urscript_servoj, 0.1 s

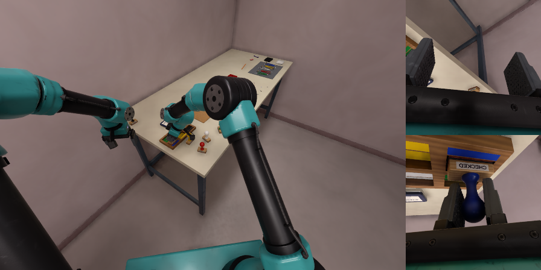R joints -24 58 85 9 27 -59, 680 96 57, 14 47 -87, -96 27 -1, 26. L joints -4 26 114 -29 45 26, 558 288 172, 0 0 -100, 0 100 0, 94. Camera 50 -10 703, 69 -8 -72, -12 -99 0
servoj([-0.4221, 1.0075, 1.4882, 0.1609, 0.4662, -1.0355]) # right
rq_move(184) # right
servoj([-0.0751, 0.4468, 1.9936, -0.5000, 0.7938, 0.4457]) # left
rq_move(0) # left

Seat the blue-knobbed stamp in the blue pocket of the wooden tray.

servoj([-0.4197, 1.0145, 1.4878, 0.1639, 0.4601, -1.0410]) # right
rq_move(222) # right
